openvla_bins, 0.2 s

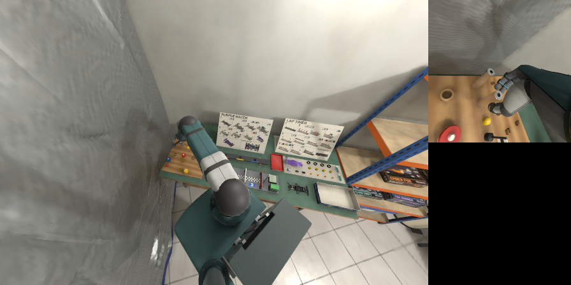R -275 -1 1195, 0 57 82, -49 -72 49, 34, tips 14 22 124, 24 71 125, 6 71 125. Base. Camera 1053, 0 -59 -81

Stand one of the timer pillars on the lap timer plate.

128 134 135 128 128 128 91 128 128 128 128 128 128 128 128 128 128 128 128
